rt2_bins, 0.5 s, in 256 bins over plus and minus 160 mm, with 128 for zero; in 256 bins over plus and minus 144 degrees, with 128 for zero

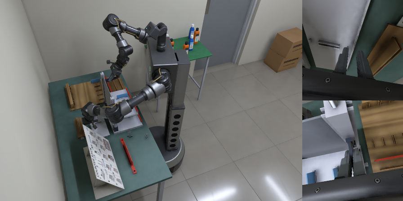R 437 -26 1158, 55 15 -82, 27 -96 0, 5. L 608 213 913, 9 -33 -94, 96 27 0, 19. Base. Camera 320 1462 2428, -10 -69 -72, -99 12 3

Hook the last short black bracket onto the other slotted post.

0 131 131 123 128 128 128 255 128 128 128 128 128 128 210 128 128 128
